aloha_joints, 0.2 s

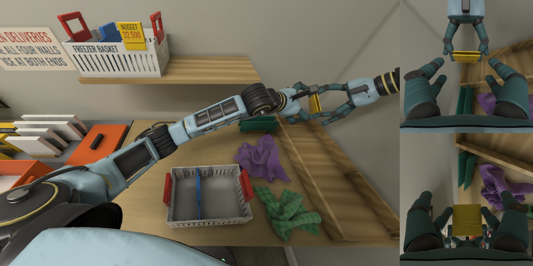R joints 76 27 -26 49 72 -98 156, 657 -244 272, 26 57 -78, -74 -40 -54, 112, tips 19 -68 131, 19 68 130, -19 36 135, -19 -34 135. L joints 62 4 -55 87 -145 46 -106, 598 -171 297, 62 -73 -30, -74 -40 -54, 77, tips 19 47 131, 19 -47 132, -19 -47 131, -19 47 131. Torso joints 691. Base. Head 20 48. Camera 129 26 569, 62 23 -75, 35 -94 0
[1.074, 0.078, -0.962, 1.516, -2.522, 0.803, -1.842, 0.69, 0.019, 0.047, 0.131, 0.019, -0.047, 0.132, -0.019, -0.047, 0.131, -0.019, 0.047, 0.131, 1.321, 0.471, -0.448, 0.850, 1.253, -1.716, 2.725, 1.00, 0.019, -0.068, 0.131, 0.019, 0.068, 0.130, -0.019, 0.036, 0.135, -0.019, -0.034, 0.135, 0.691, 0.000, 0.000, 0.000, 0.355, 0.840]

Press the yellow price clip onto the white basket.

[1.088, 0.009, -0.971, 1.372, -2.510, 0.717, -1.912, 0.61, 0.019, 0.044, 0.131, 0.019, -0.043, 0.132, -0.019, -0.043, 0.131, -0.019, 0.042, 0.131, 1.322, 0.471, -0.448, 0.847, 1.253, -1.716, 2.723, 1.00, 0.019, -0.068, 0.131, 0.019, 0.068, 0.131, -0.019, 0.017, 0.134, -0.019, -0.015, 0.132, 0.691, 0.000, 0.000, 0.000, 0.355, 0.841]
